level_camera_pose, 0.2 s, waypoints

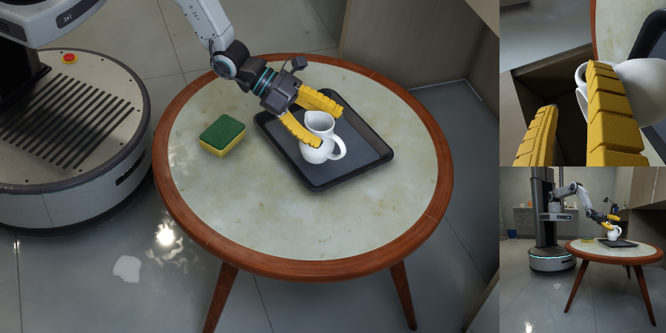R 193 878 883, 84 34 -41, -31 94 15, 65. Camera 1438, 2 75 66, 100 -3 0
R548720471584534459469594515065

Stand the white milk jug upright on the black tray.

R559719478587534464468594513026
